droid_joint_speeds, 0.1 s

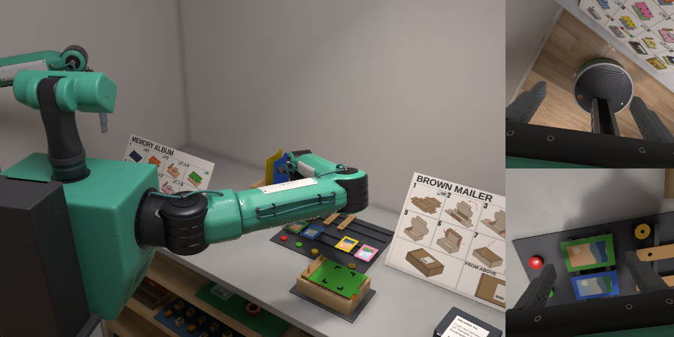R joints 92 60 -106 88 -89 75 -37, 620 -437 58, 1 1 -100, 91 -42 1, 92. L joints 135 48 -104 113 -55 97 -116, 453 212 394, 0 0 -100, 0 -100 0, 110. Torso joints 592. Base. Camera -703 -574 893, 87 20 -44, 22 -98 0

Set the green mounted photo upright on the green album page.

[-0.04, -0.01, -0.01, -0.02, -0.01, -0.04, -0.02, 0.20, 0.00, 0.00, 0.00, 0.00, 0.00, 0.00, 0.00, 0.00, 0.000, 0.000, 0.000, 0.00]
